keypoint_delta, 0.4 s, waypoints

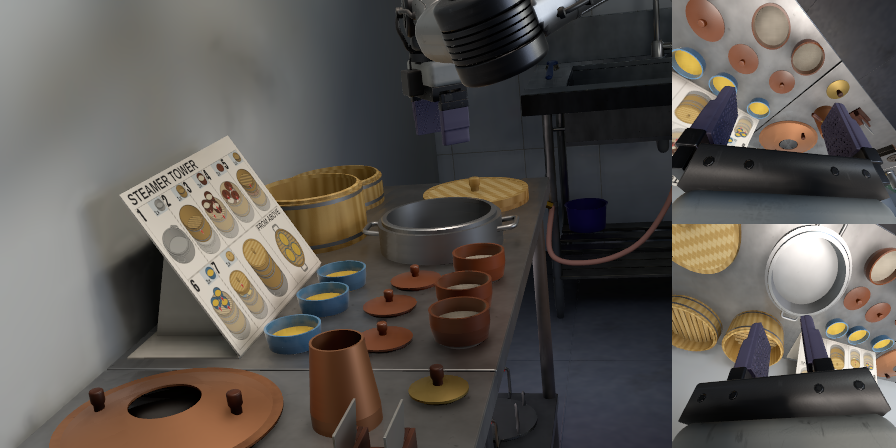R 171 224 1804, 1 100 0, 24 -1 -97, 36. L 121 257 1350, 0 100 0, 27 0 -96, 94. Base. Camera 557, -3 27 96, 99 13 0

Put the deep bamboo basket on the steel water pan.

R346502514477500490518500510 L492528429529499511471501485 B500500500
